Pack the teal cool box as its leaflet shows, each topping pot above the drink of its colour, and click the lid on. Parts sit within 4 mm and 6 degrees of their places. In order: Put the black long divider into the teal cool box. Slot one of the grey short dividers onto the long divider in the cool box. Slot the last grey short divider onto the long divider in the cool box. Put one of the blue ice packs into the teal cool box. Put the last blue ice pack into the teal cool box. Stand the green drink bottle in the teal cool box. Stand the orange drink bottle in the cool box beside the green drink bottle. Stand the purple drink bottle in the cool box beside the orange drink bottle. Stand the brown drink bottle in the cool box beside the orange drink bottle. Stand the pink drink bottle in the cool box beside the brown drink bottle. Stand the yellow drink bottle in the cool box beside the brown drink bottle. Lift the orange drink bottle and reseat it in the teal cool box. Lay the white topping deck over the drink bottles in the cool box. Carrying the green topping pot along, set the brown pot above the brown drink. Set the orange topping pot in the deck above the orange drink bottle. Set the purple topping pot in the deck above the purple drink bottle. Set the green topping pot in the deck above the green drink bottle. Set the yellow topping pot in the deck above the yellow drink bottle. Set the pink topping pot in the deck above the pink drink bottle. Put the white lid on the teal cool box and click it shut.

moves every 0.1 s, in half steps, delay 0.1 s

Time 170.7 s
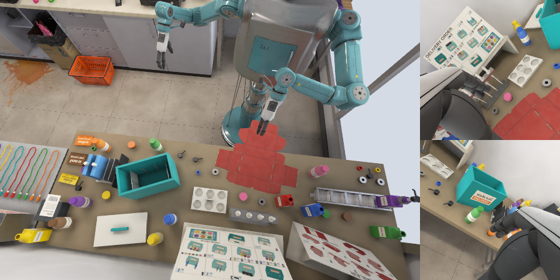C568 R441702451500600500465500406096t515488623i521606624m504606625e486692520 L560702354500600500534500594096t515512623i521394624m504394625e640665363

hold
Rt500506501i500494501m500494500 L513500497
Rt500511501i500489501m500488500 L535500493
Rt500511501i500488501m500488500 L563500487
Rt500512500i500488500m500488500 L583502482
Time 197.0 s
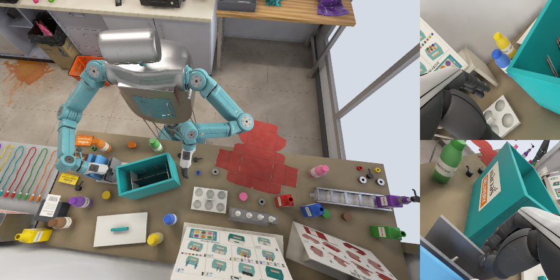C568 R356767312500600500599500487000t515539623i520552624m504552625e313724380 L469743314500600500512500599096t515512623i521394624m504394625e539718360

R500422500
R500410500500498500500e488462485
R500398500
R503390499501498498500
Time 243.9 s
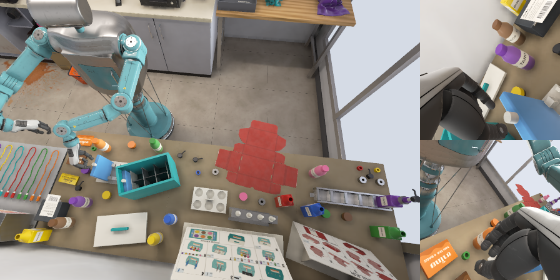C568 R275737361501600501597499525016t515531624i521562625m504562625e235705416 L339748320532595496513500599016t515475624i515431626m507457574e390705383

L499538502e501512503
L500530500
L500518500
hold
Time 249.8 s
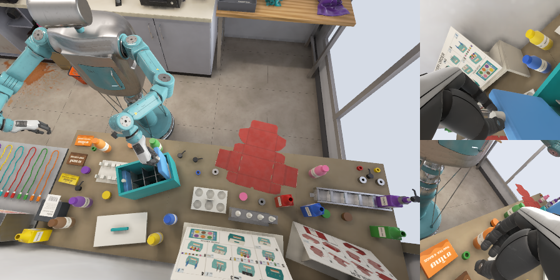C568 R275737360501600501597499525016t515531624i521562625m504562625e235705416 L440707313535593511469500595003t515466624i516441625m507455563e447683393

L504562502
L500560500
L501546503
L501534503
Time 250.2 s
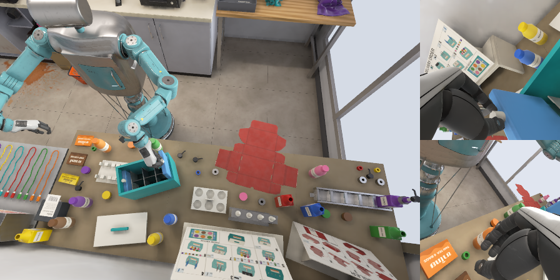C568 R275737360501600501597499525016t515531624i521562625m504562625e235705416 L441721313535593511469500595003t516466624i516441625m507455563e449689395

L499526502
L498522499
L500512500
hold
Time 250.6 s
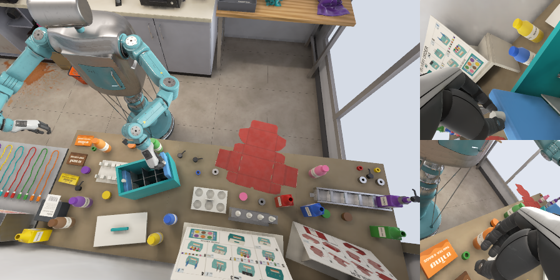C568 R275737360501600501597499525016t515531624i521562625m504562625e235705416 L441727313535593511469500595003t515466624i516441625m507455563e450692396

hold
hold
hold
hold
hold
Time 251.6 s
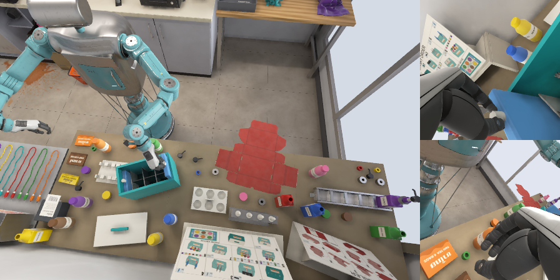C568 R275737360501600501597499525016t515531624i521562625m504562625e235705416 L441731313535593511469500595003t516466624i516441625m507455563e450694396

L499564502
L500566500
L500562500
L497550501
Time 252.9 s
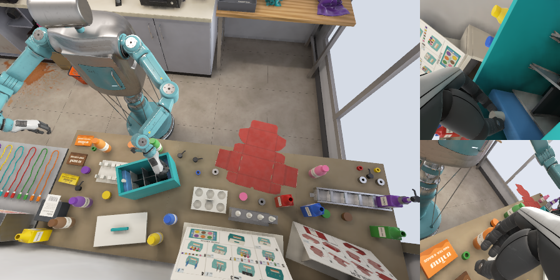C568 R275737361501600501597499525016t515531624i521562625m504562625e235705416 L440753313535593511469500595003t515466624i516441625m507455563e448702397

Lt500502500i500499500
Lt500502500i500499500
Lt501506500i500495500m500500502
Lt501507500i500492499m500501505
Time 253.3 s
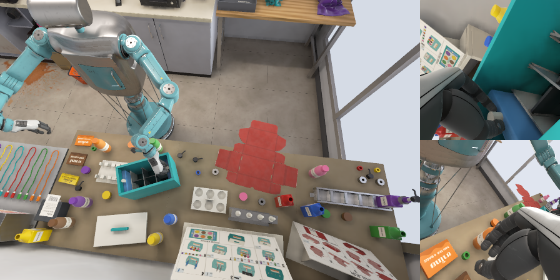C568 R275737361501600501597499525016t515531624i521562625m504562625e235705416 L440754313535593511469500595007t515469624i515438625m507455563e448703397

Li500494500m500501504
Li500498500m499501507
Lm499500506
Lm500500505
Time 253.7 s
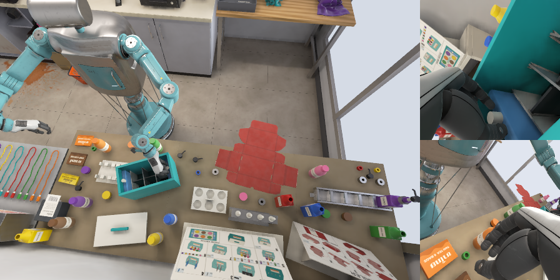C568 R275737361501600501597499525016t515531624i521562625m504562625e235705416 L440754313535593511469500595016t516475624i515431625m507457569e448703397

hold
Lm500500502
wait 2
L500478500
L500458500
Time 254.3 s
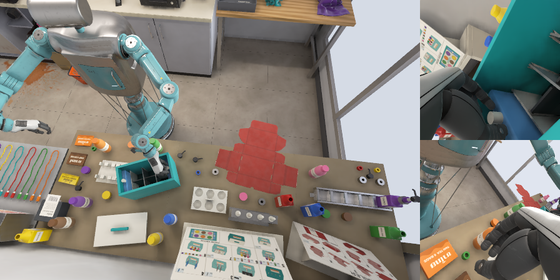C568 R275737361501600501597499525016t515531624i521562625m504562625e235705416 L440754313535593511469500595016t516475624i516431625m506457574e448703397

L500448500
L502456501
L502472501
hold
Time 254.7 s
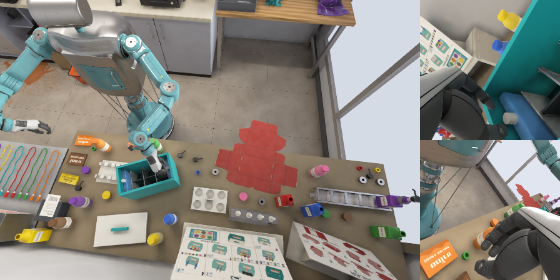C568 R275737361501600501597499525016t515531624i521562625m504562625e235705416 L440745313535593511469500595016t516475624i516431625m506457574e449699396

hold
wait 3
L498502499
hold
hold
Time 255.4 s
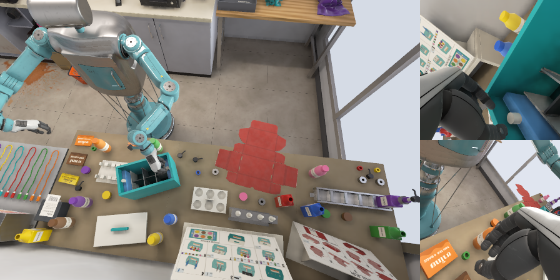C568 R275737361501600501597499525016t515531624i521562625m504562625e235705416 L440743313535593511469500595016t516475624i516431625m506457574e449699396

hold
Lt500501501i500498501
Lt499508502i500489502m499499509
Lt499521502i501480502m498486534
Lt500530500i502470499m498456548
Lt501528497i504477498m499442538
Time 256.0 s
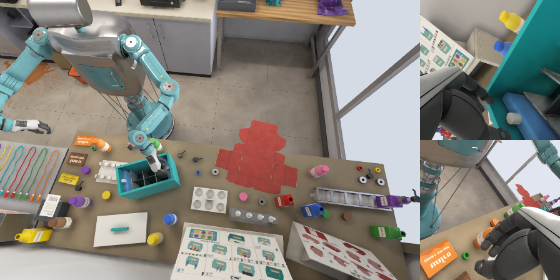C568 R275737361501600501597499525016t515531624i521562625m504562625e235705416 L440744313535593511469500595041t515489626i516415628m505452598e449699396

Li505484497m500458516
Lm500477501
Lm500489499
hold
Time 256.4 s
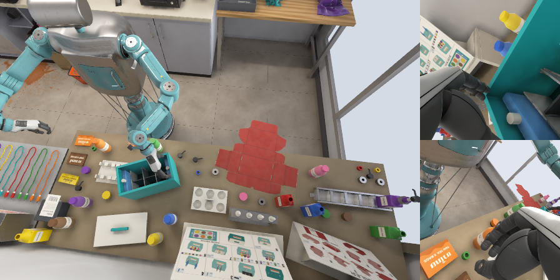C568 R275737361501600501597499525016t515531624i521562625m504562625e235705416 L440744313535593511469500595096t516512623i521396625m504399625e449699396

hold
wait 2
L500490500500502500500t499491502i500504501m500504500
L499480502501504498500t499486501i500509500m500509500e504484500
L497468505499506497500t500484501i500511500m500513500
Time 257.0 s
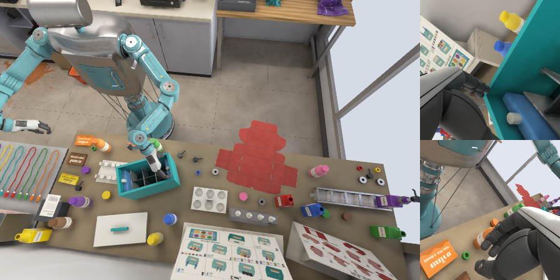C568 R275737361501600501597499525016t515531624i521562625m504562625e235705416 L440743313535593511469500595096t516512623i521396625m504394625e449699396

L493460510500506496500t500488500i500508499m500512500
L485462521500508496500t500488500i500509499m500512500
L478470534500510496500t500494500i500512500m500512500
L473486545500510496500t500494500i500512500m500512500
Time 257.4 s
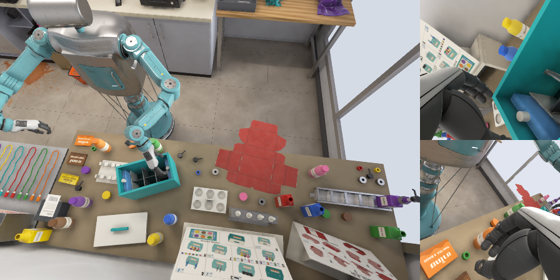C568 R275737360501600501597499525016t515531624i521562625m504562625e235705416 L439736315538592509474501597068t515493624i521410625m504410625e452695397

L468500549500508496500t500496500i500506500m500505500
L466508550502508496500i500503500m500504500
L468510551502508496500t500499500i500502500m500501500
L468510551500506496500t501491499i500507499m500504499
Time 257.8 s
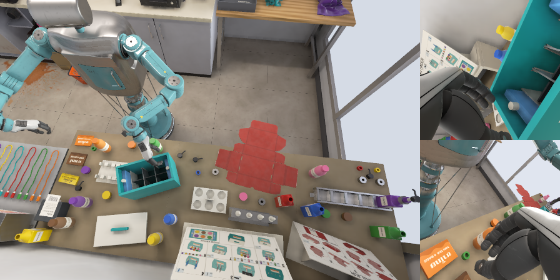C568 R275737361501600501597499525016t515531624i521562625m504562625e235705416 L433734325542591506481502598051t515486624i521421625m504420625e456696401

L468510551500506496500t500498500i500501500m500501500
L466508550502508496500i500498500
L468508551502508496500
L468510551500508496500t500502500
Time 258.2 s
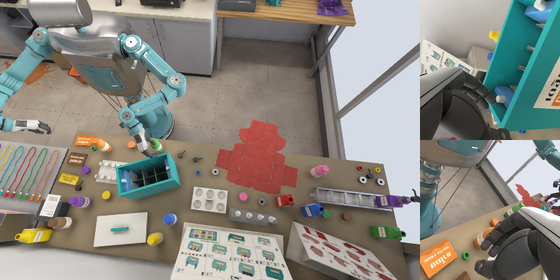C568 R275737361501600501597499525016t515531624i521562625m504562625e235705416 L426736336545589503487503599045t515483624i521423625m504422625e458697404

L468510551500506496500e503500504
L468510551500506496500
L468510551500508496500
L468516549500508496500
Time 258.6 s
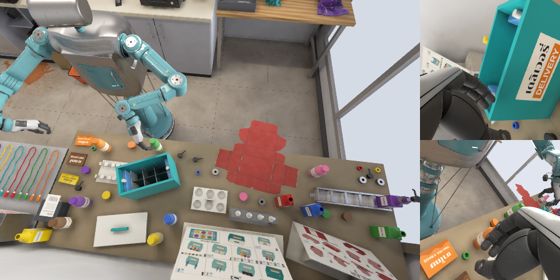C568 R275736360501600501597499525016t515531624i521562625m504562625e235705416 L420738345548588501491504600048t515485624i521422625m504422625e459697405

L471522544500508496500
L476536535500508496500
L483550525500510496500
L490556515500508496500
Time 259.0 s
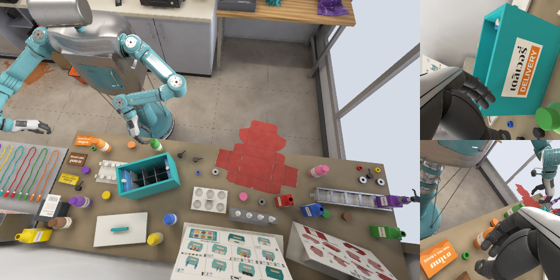C568 R275737361501600501597499525016t515531624i521562625m504562625e235705416 L413743355551586497498505600048t515485624i521422625m504422625e458701405

L495556509500508496500
L497550505500506496500
L498540504499506497500e499510502
L497530501
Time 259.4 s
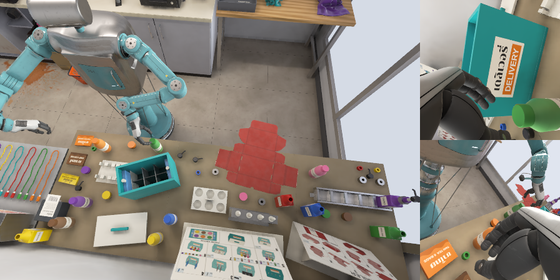C568 R275737361501600501597499525016t515531624i521562625m504562625e235705416 L412754358554584494504505600048t515485624i521422625m504422625e457706406

L500520500500502500500
L500512500500502500500
hold
hold
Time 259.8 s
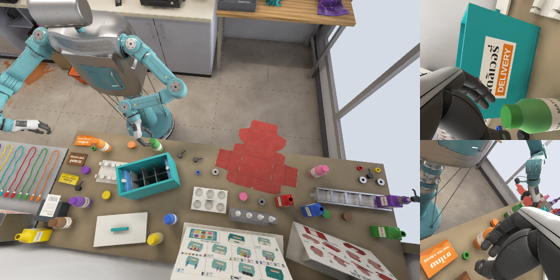C568 R275737361501600501597499525016t515531624i521562625m504562625e235705416 L412759358554584492506505600048t515485624i521422625m504422625e457707406

hold
L500516500
L501530498
L501536498
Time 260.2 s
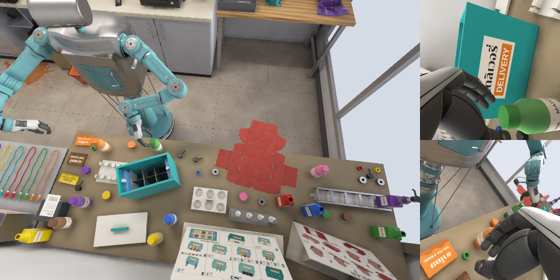C568 R275737361501600501597499525016t515531624i521562625m504562625e235705416 L412761358554584492506505600048t515485624i521422625m504422625e457707406

L501532498
L500520500
hold
L500500500
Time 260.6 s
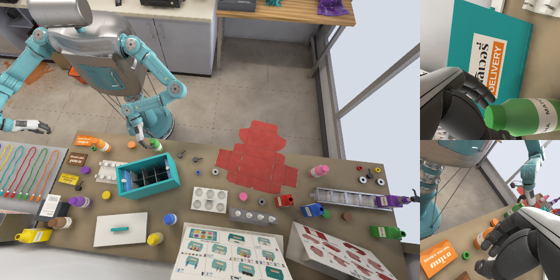C568 R275737361501600501597499525016t515531624i521562625m504562625e235705416 L412766357554584492506505600048t515485624i521422625m504422625e456710407

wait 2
Lt500495500i500505500m500505500
hold
Lt500495500m500505500
Lt500496500i500504500m500505500
Lt500496500i500504500m500505500
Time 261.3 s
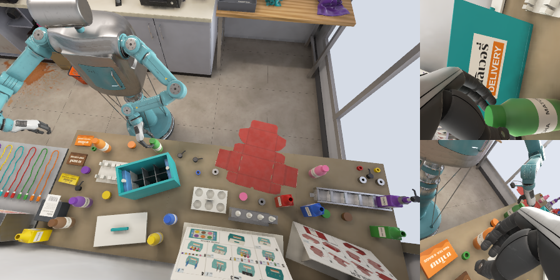C568 R275737361501600501597499525016t515531624i521562625m504562625e235705416 L412766357554584492506505600038t515480624i521426625m504427625e456710407

Lt500496500i500504500m500505500
Lt500501500i500504500m499500500
Li500504500m500499500
Lt500494499i500502500m500502499
Lt501483496i500507498m500506498
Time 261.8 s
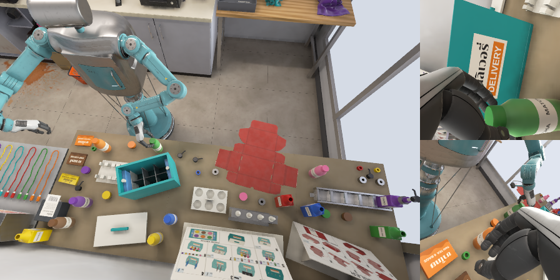C568 R275737361501600501597499525016t515531624i521562625m504562625e235705416 L412766357554584492506505600034t515480625i521431625m504430625e456710407

Lt501482496
Lt501483496i500509498m500506499
L500490500t501482495i499510497m501507498
L500472500t501481495i499511497m501508498
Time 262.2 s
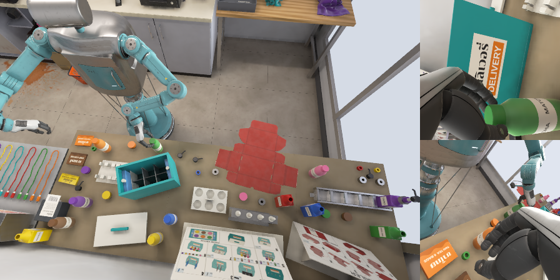C568 R275737361501600501597499525016t515531624i521562625m504562625e235705416 L412766357554584492506505600030t516476624i521431625m504431625e456710407

L500448500500504500500t501480495i499513497
L499426502500508500500t501477494i500514496m500509497
L499410502500512500500t501475493i499516496m500510497e518456505
L500400500500514500500t501475492i499516495e521448506
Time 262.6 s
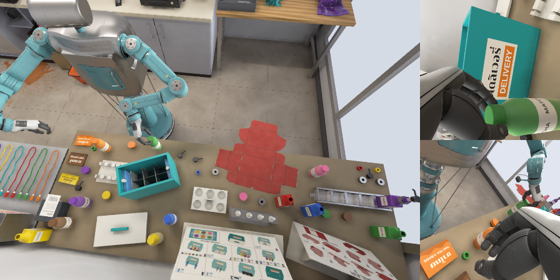C568 R275737360501600501597499525016t515531624i521562625m504562625e235705416 L412755358553584490510505599030t516476624i521431625m504431625e458706407

L500394500500518500500e523448512
L500390500500518500500e522452514
L502390496501520503500e521452517
L504392493501520503500e518454518
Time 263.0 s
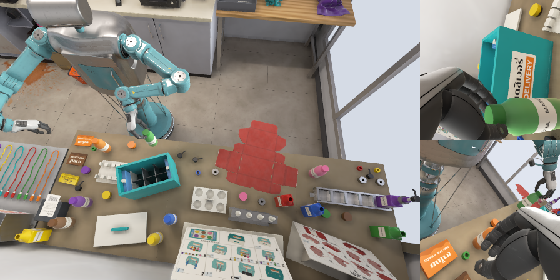C568 R275737360501600501597499525016t515531624i521562625m504562625e235705416 L412735357552584484521505598029t516476624i521431625m504431626e463696409

L508398479500520500500e516458517
L515408461500520500500
L524428438499520502500
L530450419501520503500
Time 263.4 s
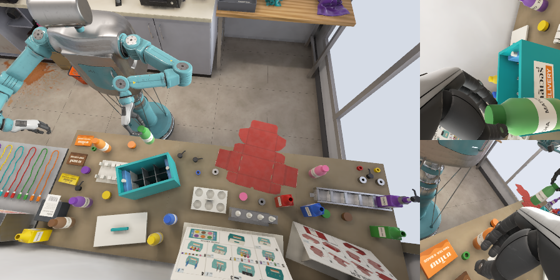C568 R275737361501600501597499525016t515531624i521562625m504562625e235705416 L414712351547585476537505593029t516476624i521431625m504431626e466687413

L534466405500520500500
L535472404500520500500
L535474404499518502500
L536474402499518502500
